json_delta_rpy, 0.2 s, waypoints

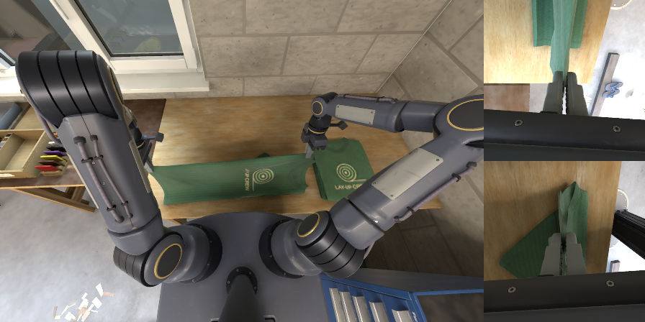R 403 -291 962, -24 -1 -97, -97 -5 24, 4. L 364 344 963, -24 -2 -97, -97 -5 24, 4. Base. Head -2 61. Camera 39 -3 1584, 48 -2 -88, -4 -100 0

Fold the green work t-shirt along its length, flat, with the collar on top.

{"right": {"position": {"x": 16.1, "y": 0.7, "z": -15.9}, "rotation": {"roll": 0.0, "pitch": 0.8, "yaw": 0.0}, "grip": 0.00}, "left": {"position": {"x": 16.3, "y": 1.2, "z": -16.5}, "rotation": {"roll": 0.1, "pitch": 0.4, "yaw": 0.0}, "grip": 0.00}, "base": {"forward": 0.0, "left": 0.1, "turn_left": 0.0}, "head": {"pan": -0.1, "tilt": 0.0}}
